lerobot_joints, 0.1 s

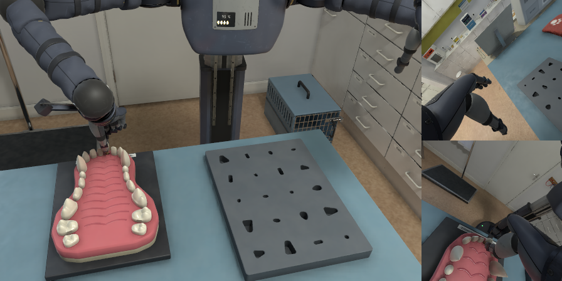R joints 97 58 -112 98 114 -103 -143, 398 -338 88, 0 0 -100, -100 -4 0, 0, tips 16 36 124, 17 58 126, 7 44 64, -10 42 57, -22 41 52. L joints 83 55 -50 108 68 -98 43, 546 274 324, 0 0 -100, -100 0 0, 96, tips 15 12 123, 21 -106 124, 4 -106 125, -13 -107 122, -28 -104 102. Torso joints 737. Base. Camera 1133 -159 682, -77 8 -63, 8 100 2
{"right_j1.pos": 96.8, "right_j2.pos": 57.7, "right_j3.pos": -112.4, "right_j4.pos": 98.4, "right_j5.pos": 113.6, "right_j6.pos": -102.9, "right_j7.pos": -143.2, "right_grip.pos": 0, "right_thumb_x.pos": 15.9, "right_thumb_y.pos": 36.1, "right_thumb_z.pos": 124.2, "right_index_x.pos": 16.5, "right_index_y.pos": 58.2, "right_index_z.pos": 125.9, "right_middle_x.pos": 6.7, "right_middle_y.pos": 44.5, "right_middle_z.pos": 64.4, "right_ring_x.pos": -10.3, "right_ring_y.pos": 42.2, "right_ring_z.pos": 57.2, "right_little_x.pos": -21.8, "right_little_y.pos": 41.1, "right_little_z.pos": 52.1, "left_j1.pos": 83.1, "left_j2.pos": 54.5, "left_j3.pos": -50.3, "left_j4.pos": 107.8, "left_j5.pos": 67.7, "left_j6.pos": -98.4, "left_j7.pos": 43.0, "left_grip.pos": 100, "left_thumb_x.pos": 15.1, "left_thumb_y.pos": 12.0, "left_thumb_z.pos": 123.1, "left_index_x.pos": 21.1, "left_index_y.pos": -105.6, "left_index_z.pos": 124.2, "left_middle_x.pos": 4.0, "left_middle_y.pos": -106.2, "left_middle_z.pos": 125.3, "left_ring_x.pos": -12.5, "left_ring_y.pos": -106.9, "left_ring_z.pos": 121.5, "left_little_x.pos": -28.1, "left_little_y.pos": -104.4, "left_little_z.pos": 102.2, "t1.pos": 737.4, "forward.pos": 0.0, "left.pos": 0.0, "turn_left.pos": 0.0}

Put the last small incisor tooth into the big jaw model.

{"right_j1.pos": 95.3, "right_j2.pos": 57.4, "right_j3.pos": -112.5, "right_j4.pos": 97.9, "right_j5.pos": 112.7, "right_j6.pos": -101.6, "right_j7.pos": -143.7, "right_grip.pos": 0, "right_thumb_x.pos": 16.9, "right_thumb_y.pos": 44.3, "right_thumb_z.pos": 121.6, "right_index_x.pos": 17.6, "right_index_y.pos": 49.7, "right_index_z.pos": 123.1, "right_middle_x.pos": 6.6, "right_middle_y.pos": 44.5, "right_middle_z.pos": 64.2, "right_ring_x.pos": -10.4, "right_ring_y.pos": 42.4, "right_ring_z.pos": 56.9, "right_little_x.pos": -21.3, "right_little_y.pos": 40.7, "right_little_z.pos": 52.4, "left_j1.pos": 83.1, "left_j2.pos": 54.6, "left_j3.pos": -50.3, "left_j4.pos": 107.8, "left_j5.pos": 67.7, "left_j6.pos": -98.4, "left_j7.pos": 43.0, "left_grip.pos": 100, "left_thumb_x.pos": 15.1, "left_thumb_y.pos": 12.0, "left_thumb_z.pos": 123.1, "left_index_x.pos": 21.1, "left_index_y.pos": -105.6, "left_index_z.pos": 124.2, "left_middle_x.pos": 4.0, "left_middle_y.pos": -106.2, "left_middle_z.pos": 125.3, "left_ring_x.pos": -12.5, "left_ring_y.pos": -106.9, "left_ring_z.pos": 121.5, "left_little_x.pos": -28.1, "left_little_y.pos": -104.4, "left_little_z.pos": 102.2, "t1.pos": 737.4, "forward.pos": 0.1, "left.pos": 0.0, "turn_left.pos": 0.0}
